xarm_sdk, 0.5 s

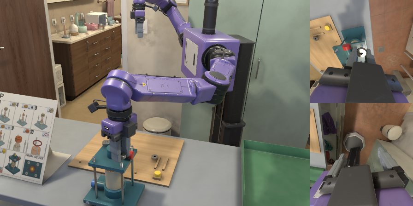R 360 -225 399, 0 0 -100, 0 -100 0, 94. L 519 620 206, 0 0 -100, 74 67 0, 26. Base. Camera 552 1303 676, -17 -90 -41, -98 18 3
right.set_servo_cartesian([360.0, -224.6, 398.8, -180.0, 0.0, 0.0])
right.set_gripper_position(850)
left.set_servo_cartesian([518.9, 620.0, 205.5, 180.0, 0.1, 132.1])
left.set_gripper_position(239)
base.move(0.0, 0.0, 0.0)

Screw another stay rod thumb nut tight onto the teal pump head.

right.set_servo_cartesian([359.9, -224.7, 398.8, -180.0, 0.0, 0.0])
left.set_servo_cartesian([519.5, 619.9, 186.3, 179.9, 0.2, 132.0])
left.set_gripper_position(150)
